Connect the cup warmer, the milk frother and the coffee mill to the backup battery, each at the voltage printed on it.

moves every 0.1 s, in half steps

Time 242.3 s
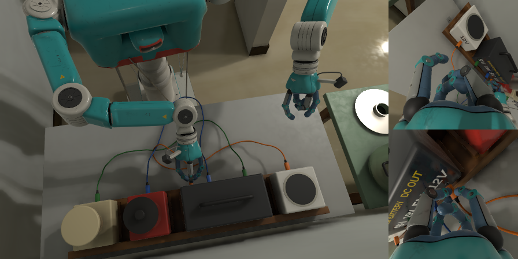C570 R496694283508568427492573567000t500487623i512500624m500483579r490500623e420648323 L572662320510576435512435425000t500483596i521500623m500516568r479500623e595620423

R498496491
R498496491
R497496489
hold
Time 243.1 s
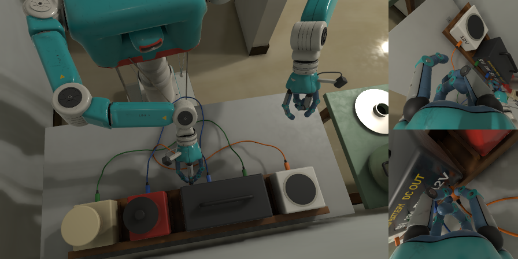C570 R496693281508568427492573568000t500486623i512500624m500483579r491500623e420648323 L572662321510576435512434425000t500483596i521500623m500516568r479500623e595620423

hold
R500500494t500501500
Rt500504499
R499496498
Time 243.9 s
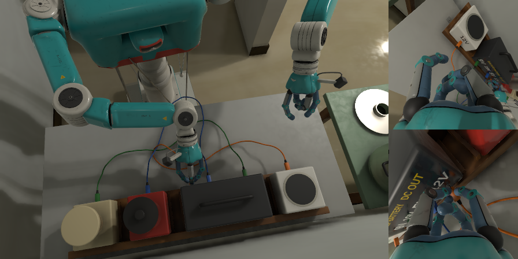C570 R496694281508568427492573568000t500486623i512500624m500483579r491500623e420648324 L572662320510576435512435425000t500483596i521500623m500516568r479500623e595620423

Rt500507496
R498496499t500507496
Rt500502499
Rt500498501
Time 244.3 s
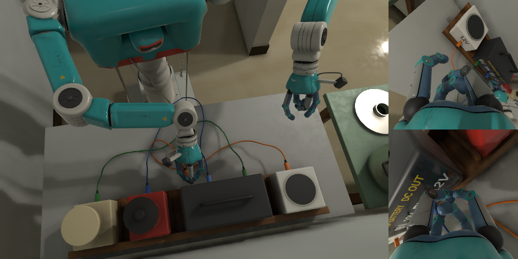C570 R496694281508568427492573568000t500491621i506500622m500483579r496500621e420648323 L572662320510576435512435425000t500483596i521500623m500516568r479500623e595620423

Rt500497502
Rt500507500i508500501r491500503
Rt500523486i508500500r492500500
Rt500527476i508500500r492500500
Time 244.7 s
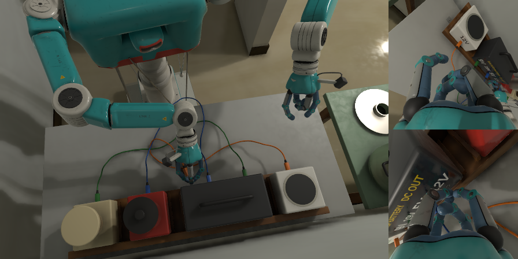C570 R496694281508568427492573568000t500495621i510500622m500483579r491500622e420648323 L572662320510576435512435425000t500483596i521500623m500516568r479500623e595620423

Rt500526473i510500501r490500501
Rt500516473i509500501r490500502
hold
Ri504500501r495500501
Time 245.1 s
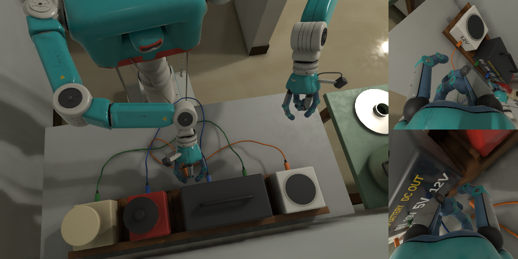C570 R496694281508568427492573568000t500514599i520500622m500485578r481500623e420648323 L572662320510576435512435425000t500483596i521500623m500516568r479500623e595620423

hold
Rt500509486
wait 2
R495498509502498501500
R491498518504494499500
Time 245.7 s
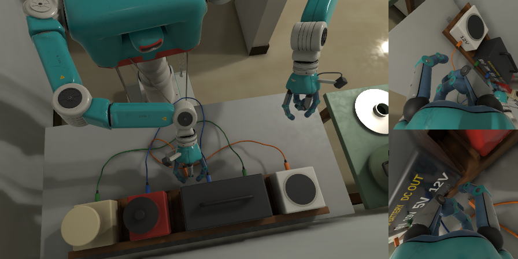C570 R496694282508569428491573568000t500515598i521500623m500485577r479500623e420648323 L572662320510576435512435425000t500483596i521500623m500516568r479500623e595620423

R487498525504490499500t500508487
R483498533504490499500
R482500535506490502500
R483498533506488502500
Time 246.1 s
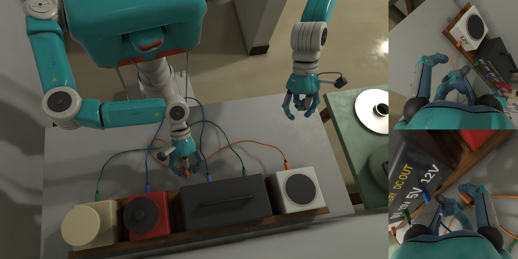C570 R492694288514571431486570570000t500515599i521500623m500485577r479500623e413648321 L572662320510576435512435425000t500483596i521500623m500516568r479500623e595620423

R487498525506492502500
R492498514504496501500
R496498507t500509486
hold
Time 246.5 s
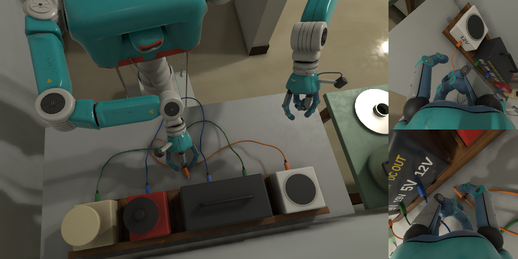C570 R491694291516573434483568571000t500515599i521500623m500485576r479500623e410648320 L572662320510576435512435425000t500483596i521500623m500516568r479500623e595620423

hold
hold
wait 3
Rt500488515i499500500r501500500
Rt500480517
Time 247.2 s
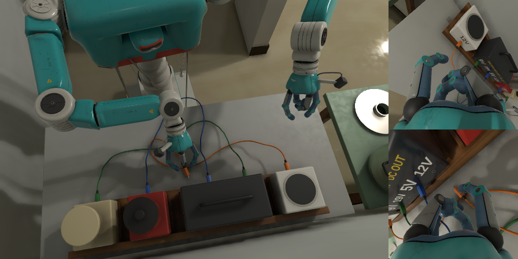C570 R490695292516573434483568571000t500514602i521500623m500485577r479500623e410648320 L572662320510576435512435425000t500483596i521500623m500516568r479500623e595620423

Rt500480516
Rt500484510i499500500r501500500
hold
Rt500495504
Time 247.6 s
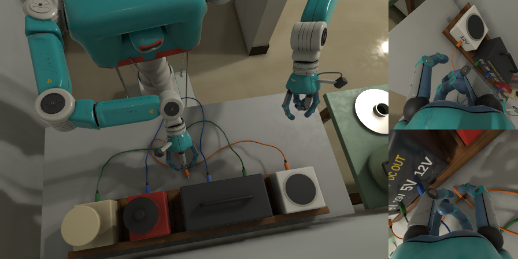C570 R490695292516573434483568571000t500492619i520500623m500483579r480500623e410648320 L572662320510576435512435425000t500482596i521500623m500516568r479500623e595620423

Rt500497503
Rt500496503
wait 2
R500504500498496499500
R502512501498492499500
R502520501498490499500
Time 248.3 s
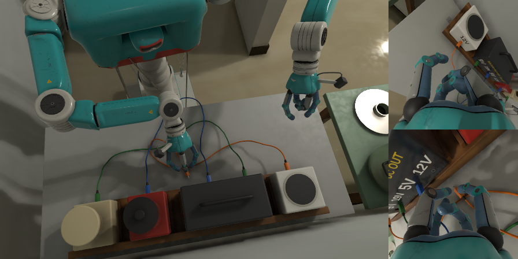C570 R491696291518573434481569570000t500487623i520500623m500483579r480500623e410648319 L572662320510576435512435425000t500483596i521500623m500516568r479500623e595620423

R504524501497488497500
R504526501497488497500
R504526501496488499500
R502518501
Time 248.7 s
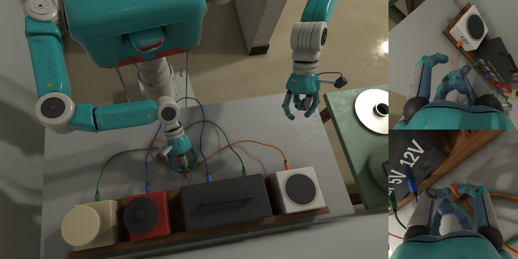C570 R492702291525571434475570567000t500487623i520500623m500483579r480500623e408652319 L572662320510576435512435425000t500482596i521500623m500516568r479500623e595620423

R501508502498496499500
hold
R499498502500498500500
hold
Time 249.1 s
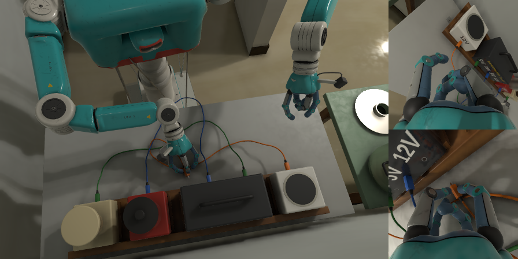C570 R492704292527571434474571566000t500487623i520500623m500483579r480500623e407653319 L572662320510576435512435425000t500483596i521500623m500516568r479500623e595620423

hold
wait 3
R499502502
R499506502499502502500
R499506502
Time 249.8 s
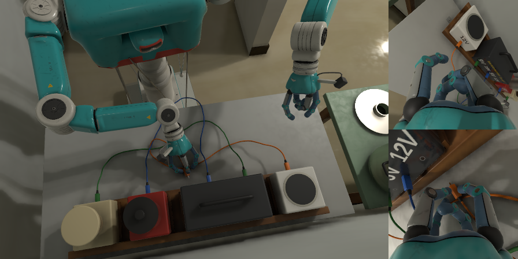C570 R492704292527571434474571566000t500487623i520500623m500483579r480500623e408653319 L572662320510576435512435425000t500482596i521500623m500516568r479500623e595620423

R499504502
R499502502
hold
R499498502
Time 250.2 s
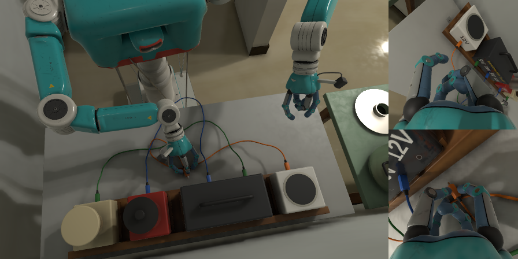C570 R492706291526571434474571566000t500487623i520500623m500483579r480500623e408654319 L572662320510576435512435425000t500483596i521500623m500516568r479500623e595620423

R496498501
R494498500
R494498498
R494500498t500501500
